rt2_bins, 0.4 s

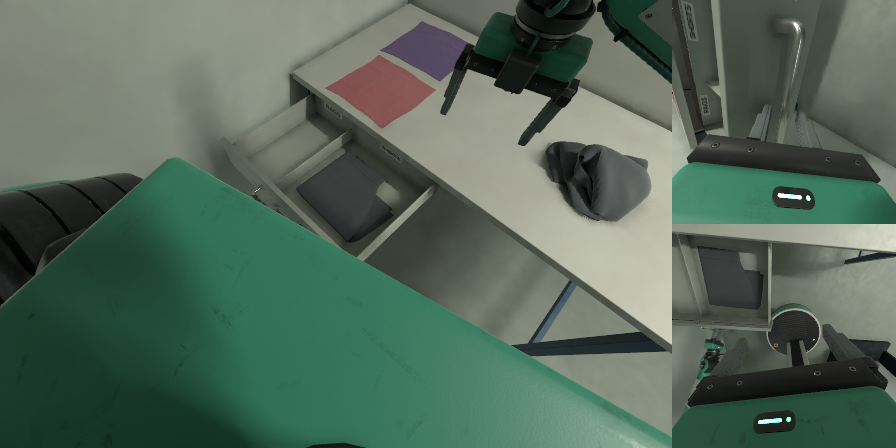R 501 14 1176, 0 0 -100, 0 -100 0, 110. L 365 433 708, 68 -18 -71, -68 18 -71, 36. Base. Head 32 63. Camera 108 35 1474, 38 24 -89, 52 -85 0

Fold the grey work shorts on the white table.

0 128 128 128 128 129 130 9 99 136 161 128 129 128 172 128 128 128 128 128
